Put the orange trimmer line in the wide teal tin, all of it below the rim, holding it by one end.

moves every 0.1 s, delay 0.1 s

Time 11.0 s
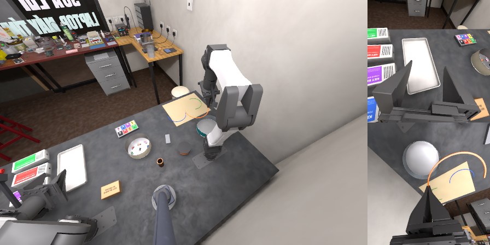C552 R531615367500599510401501489001 L369632289487558581599500516075

hold
hold
hold
hold
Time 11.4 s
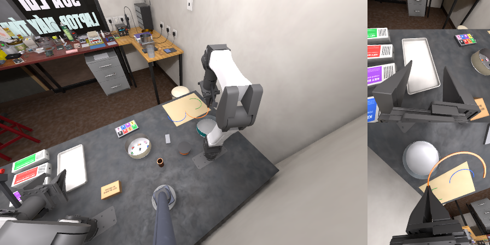C552 R531615367500599510401501489001 L369632289487558581599500516075

R509501497
R520501498
R535501501
R544504504
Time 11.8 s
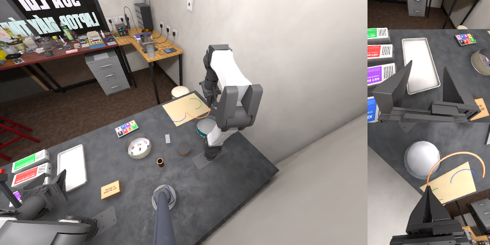C552 R534615367500599510401501489001 L369632289487558581599500516075

R545515505
R538528507
R524542505
R511551503
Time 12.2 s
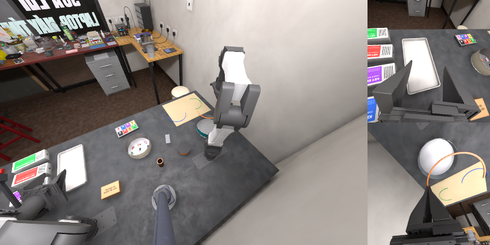C552 R548619369500599511401501489001 L369632289487558581599500516075

R503556500
R500556499
R499553498
R500549498
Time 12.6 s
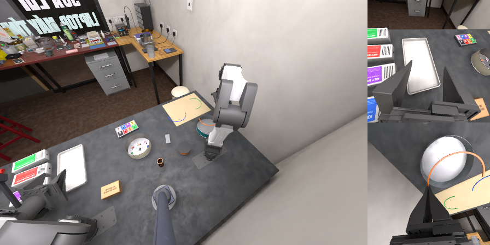C552 R551636370500599510401501489001 L369632289487558581599500516075

R500547498
R500545499
R499536499
R499525499
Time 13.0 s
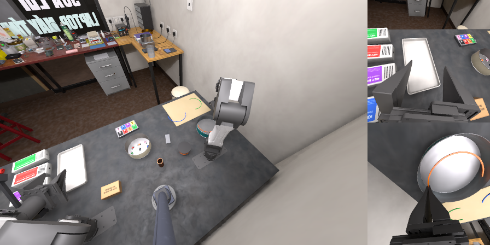C552 R552651370500599510401501489001 L369632289487558581599500516075

R498516498
R498511498
hold
hold
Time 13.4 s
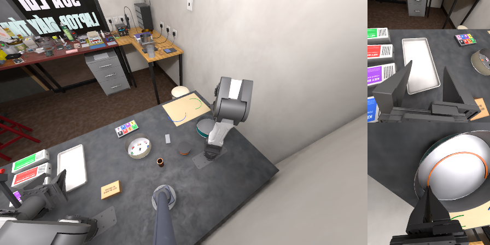C552 R552657370500599510401501489001 L369632289487558581599500516075

hold
R498505499499500501508
hold
hold
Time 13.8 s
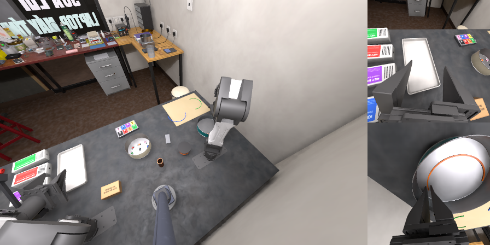C552 R551658370500600510401501489009 L369632289487558581599500516075

R499504499
R499499499501500501500
R498490500502500501500
R497477500505500501505
R496461501509500501500
R497452505514500501510
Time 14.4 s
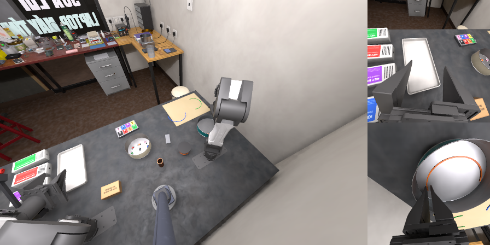C552 R551656369499599510401500489014 L369632289487558581599500516075

R497451505518500502500
R497458503518500502506
R497466501515500502500
R497476501510499501500
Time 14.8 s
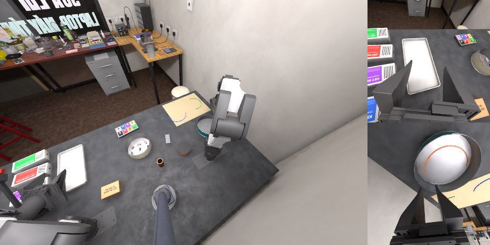C552 R550641370497596528401500489030 L369632289487558581599500516075

R499485502506499501500
hold
R500494501
R500495500502500500500
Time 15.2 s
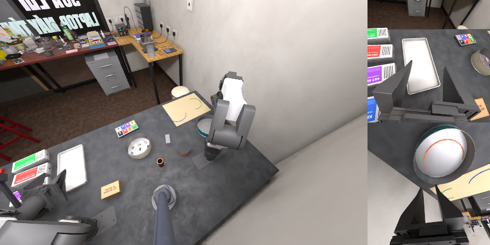C552 R549636370496594535401500489030 L369632289487558581599500516075

R500495501
hold
hold
hold
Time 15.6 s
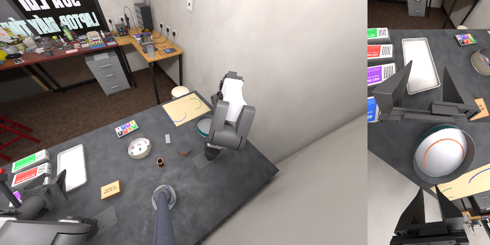C552 R549636370496593536401500489030 L369632289487558581599500516075

hold
hold
hold
hold
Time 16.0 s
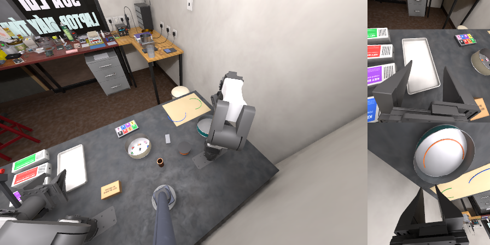C552 R549636370496593536401500489030 L369632289487558581599500516075

hold
hold
hold
hold
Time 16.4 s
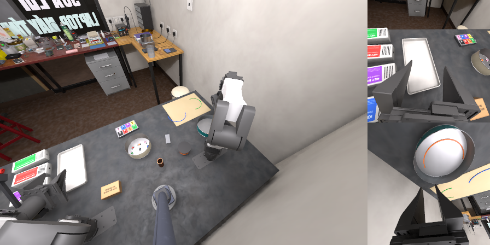C552 R549636370496593536401500489030 L369632289487558581599500516075

done
